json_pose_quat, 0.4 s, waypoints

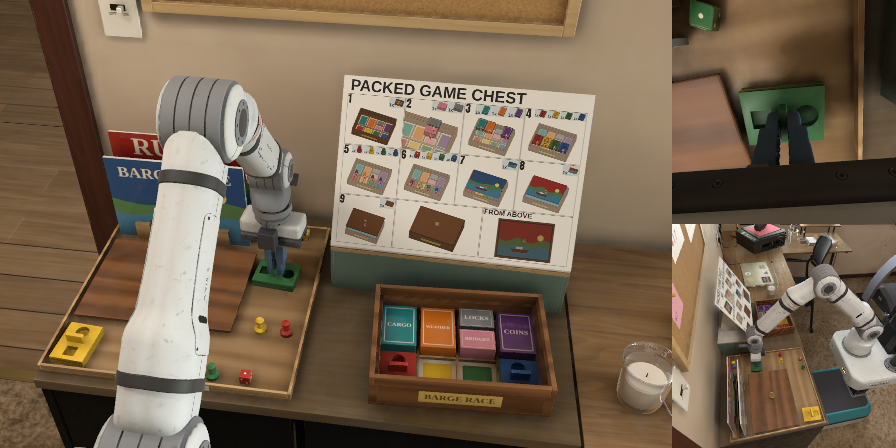R 621 -14 38, 0 0 -100, -9 -100 0, 7. Base. Camera -395 -282 1007, 76 12 -64, 15 -99 0
{"arm": {"position": [0.621, -0.014, 0.038], "rotation": [0.001, -0.999, 0.047, 0.001], "gripper": 0.007}, "base": [0.000, 0.000, 0.000]}

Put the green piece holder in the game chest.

{"arm": {"position": [0.621, -0.014, 0.065], "rotation": [0.001, -0.999, 0.043, 0.002], "gripper": 0.000}}
